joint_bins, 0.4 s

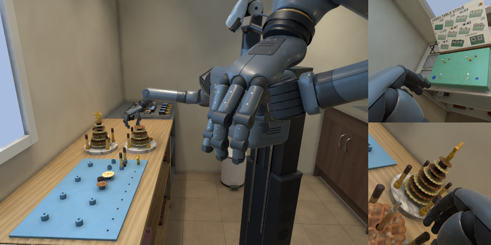R joints -33 55 41 86 82 -55 -29, 314 -734 117, 8 -2 -100, 98 -19 8, 30, tips 17 24 124, 26 71 125, 6 69 125, -13 40 64. L joints 80 139 -62 114 -71 72 -160, 393 441 476, 0 0 -100, -94 -34 0, 96, tips 17 13 122, 29 -106 123, 6 -107 125, -18 -107 121. Torso joints 740. Base. Camera 599 706 596, -38 -87 -30, -92 40 1

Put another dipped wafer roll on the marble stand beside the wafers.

105 136 154 170 127 113 166 116 128 128 128 128 128 128 128 129 128 128 128 129 128 127 128 128 128 128 128 255 128 128 128 128 128 128 128 128 128 128 128 128 128 128 128 128
